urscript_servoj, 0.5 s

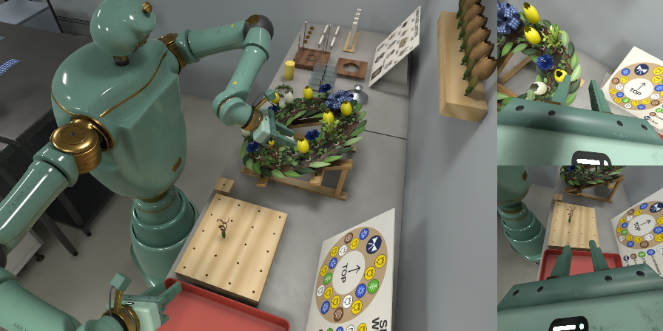R joints 81 91 -79 87 -65 101 -150, 391 -437 253, 13 81 -57, 91 13 39, 34. L joints 117 12 -106 110 99 -123 -18, 525 62 297, 77 31 -56, 38 -92 1, 35. Torso joints 364. Base. Camera 661 -641 971, -24 62 -75, 94 34 -1
servoj([1.4167, 1.5930, -1.3736, 1.5179, -1.1427, 1.7681, -2.6113]) # right
rq_move(177) # right
servoj([2.0365, 0.2020, -1.8535, 1.9117, 1.7323, -2.1507, -0.3175]) # left
rq_move(173) # left
set_torso([0.364])
set_base([0.000, 0.000, 0.0000])

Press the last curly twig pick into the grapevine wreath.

servoj([1.9418, 0.2116, -1.8722, 2.1115, 1.4048, -2.0864, -0.3902]) # left
